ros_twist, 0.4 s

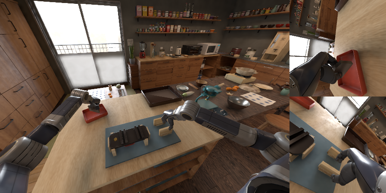R 503 -229 102, -1 0 -100, 99 15 -1, 46, tips 15 16 124, 24 77 126, 7 77 125, -10 40 66, -22 39 60. L 761 271 100, 22 42 -88, -84 53 5, 7, tips 15 -35 124, 21 -57 126, 5 -57 126, -13 -57 122, -27 -53 110. Base. Head -10 33. Camera 122 -16 586, 82 -15 -55, -18 -98 0

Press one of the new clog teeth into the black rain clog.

right_twist: {linear: {x: 0.000, y: 0.000, z: 0.000}, angular: {x: 0.00, y: 0.00, z: 0.00}}
right_gripper: {position: 0.046}
right_thumb: {thumb_x: 0.000, thumb_y: 0.000, thumb_z: 0.000}
right_index: {index_x: 0.000, index_y: 0.000, index_z: 0.000}
right_middle: {middle_x: 0.000, middle_y: 0.000, middle_z: 0.000}
right_ring: {ring_x: 0.000, ring_y: 0.000, ring_z: 0.000}
right_little: {little_x: 0.000, little_y: 0.000, little_z: 0.000}
left_twist: {linear: {x: 0.054, y: 0.043, z: -0.028}, angular: {x: 0.00, y: 0.00, z: 0.00}}
left_gripper: {position: 0.000}
left_thumb: {thumb_x: 0.000, thumb_y: 0.000, thumb_z: 0.000}
left_index: {index_x: 0.000, index_y: 0.000, index_z: 0.000}
left_middle: {middle_x: 0.000, middle_y: 0.000, middle_z: 0.000}
left_ring: {ring_x: 0.000, ring_y: 0.000, ring_z: 0.000}
left_little: {little_x: 0.000, little_y: 0.000, little_z: 0.000}
cmd_vel: {linear: {x: 0.000, y: 0.000}, angular: {z: 0.000}}
head: {pan: 0.00, tilt: 0.00}
